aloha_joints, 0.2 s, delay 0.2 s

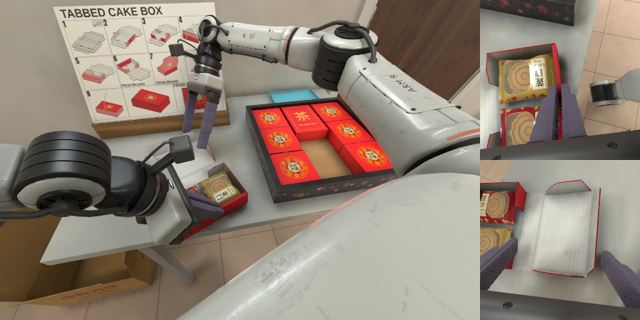R joints 96 28 -99 54 -49 91 -62, 543 -136 69, -26 48 -84, 96 2 -29, 128. L joints 111 19 -108 122 -85 42 13, 316 -89 46, 1 -50 -87, -100 -2 0, 6. Torso joints 238. Base. Head -32 48. Camera 137 -41 405, 57 -35 -74, -53 -85 0
[1.935, 0.339, -1.879, 2.130, -1.482, 0.725, 0.220, 0.05, 1.680, 0.490, -1.724, 0.939, -0.854, 1.585, -1.074, 1.00, 0.238, 0.000, 0.000, 0.000, -0.553, 0.839]

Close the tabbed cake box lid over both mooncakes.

[1.935, 0.337, -1.878, 2.128, -1.478, 0.728, 0.219, 0.00, 1.614, 0.427, -1.732, 0.813, -0.825, 1.671, -1.095, 1.00, 0.238, 0.000, 0.000, 0.000, -0.551, 0.838]
